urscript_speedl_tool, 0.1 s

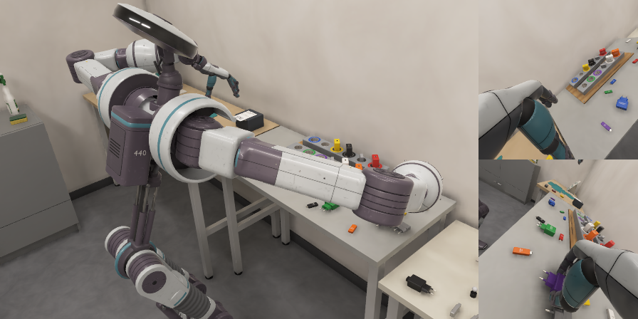R 439 984 1209, 0 100 -1, -42 1 91, 21, tips 21 29 153, 23 87 154, 9 54 80. L -142 683 1771, 0 100 0, -92 0 -39, 119, tips 22 14 152, 30 -130 154, 6 -130 154. Base. Camera 1008, -5 50 87, 100 9 0

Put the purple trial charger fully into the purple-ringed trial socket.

speedl(in_tool([0.023, 0.038, -0.058, 0.00, 0.00, 0.26]), a=5) # right
rq_move(241) # right
set_thumb([0.000, 0.000, 0.000]) # right
set_index([0.000, 0.000, 0.000]) # right
set_middle([0.000, 0.020, -0.013]) # right
speedl(in_tool([0.000, 0.000, 0.000, 0.00, 0.00, 0.00]), a=5) # left
rq_move(0) # left
set_thumb([0.000, 0.000, 0.000]) # left
set_index([0.000, 0.000, 0.000]) # left
set_middle([0.000, 0.000, 0.000]) # left
set_base([0.000, 0.000, 0.00])
